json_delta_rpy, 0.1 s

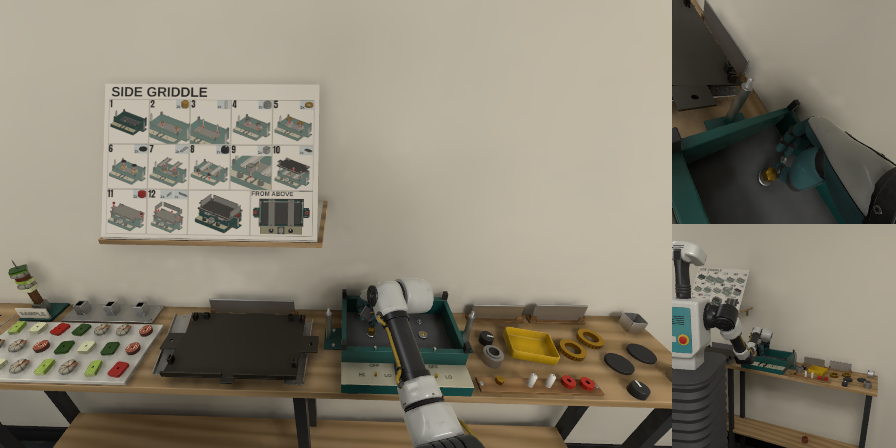R 642 -246 49, 10 3 -99, 96 27 10, 14, tips 13 36 122, 24 65 125, 7 66 125, -10 40 65, -21 39 59. Base. Head -13 28. Camera 90 -24 680, 85 -20 -49, -23 -97 0

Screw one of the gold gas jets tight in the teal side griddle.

{"arm": {"position": {"x": -3.4, "y": 0.7, "z": -0.1}, "rotation": {"roll": -0.4, "pitch": 0.0, "yaw": 0.2}, "grip": 0.26, "thumb": {"thumb_x": 0.1, "thumb_y": -1.3, "thumb_z": -0.2}}}
